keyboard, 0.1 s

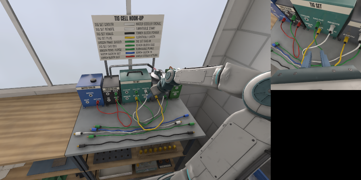R 97 463 556, -41 83 37, 80 13 59, 26. Base. Head -11 37. Camera 653, 0 60 80, 100 0 0

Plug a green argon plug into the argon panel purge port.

> a29 s5 q3
